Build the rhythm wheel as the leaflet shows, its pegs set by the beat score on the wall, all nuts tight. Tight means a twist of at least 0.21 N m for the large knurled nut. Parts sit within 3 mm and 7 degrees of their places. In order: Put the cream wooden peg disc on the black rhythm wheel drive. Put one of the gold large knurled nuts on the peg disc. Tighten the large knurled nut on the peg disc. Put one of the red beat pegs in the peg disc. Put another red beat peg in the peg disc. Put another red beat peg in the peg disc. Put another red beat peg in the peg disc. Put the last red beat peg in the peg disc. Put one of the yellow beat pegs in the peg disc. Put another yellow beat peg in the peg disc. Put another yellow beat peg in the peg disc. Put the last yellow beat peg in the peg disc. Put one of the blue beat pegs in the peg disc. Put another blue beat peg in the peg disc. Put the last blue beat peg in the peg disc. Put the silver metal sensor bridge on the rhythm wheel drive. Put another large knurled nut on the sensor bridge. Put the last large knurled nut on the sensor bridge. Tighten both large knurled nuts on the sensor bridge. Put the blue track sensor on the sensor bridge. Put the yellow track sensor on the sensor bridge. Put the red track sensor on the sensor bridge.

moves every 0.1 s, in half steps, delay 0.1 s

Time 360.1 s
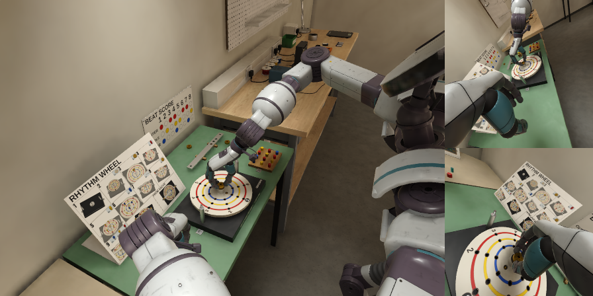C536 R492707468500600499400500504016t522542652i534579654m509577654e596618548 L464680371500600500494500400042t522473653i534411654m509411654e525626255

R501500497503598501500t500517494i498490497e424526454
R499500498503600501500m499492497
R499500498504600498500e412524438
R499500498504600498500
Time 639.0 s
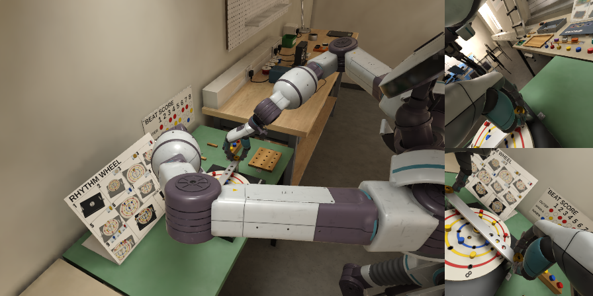C536 R511699500500600500403500525021t521541653i534581655m509582654e627612559 L474700434500600500428500570017t522460652i534423654m509421654e481616354

Rt501515495i499491497m500492497
Rt503525490i498485495m499487495
R501500502500508500500t503528489i498484495m499486495
R501500502500524500500e481496495
R501500502500536500500
R501502502502540499500m500489496
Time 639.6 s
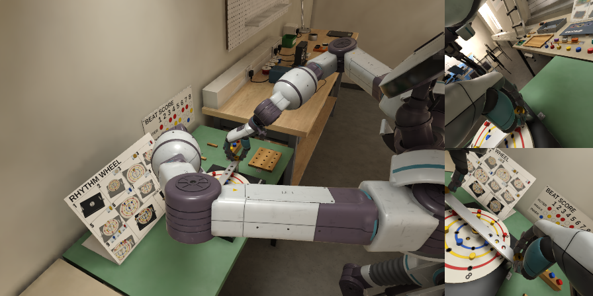C536 R511699500500600499405500532015t521543652i534579654m508579653e625612558 L474700434500600500428500570017t522460652i534423654m509421654e481616354

R501502502502542499500 Lm500513494
R501502502502542499500e456502489
R501502502502540499500
R501502502502540499500
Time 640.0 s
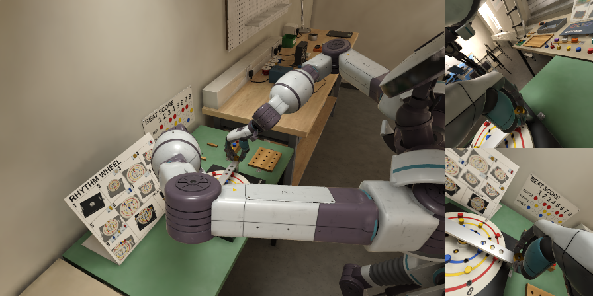C536 R510700500500600499418500558015t521543652i534579654m509579653e618613557 L474700434500600500428500570017t522460652i534424654m510421654e481616354

R503504503502542499500e458502488
R503504503502542499500
R502504504502540499500
R502504504502540499500e456504484
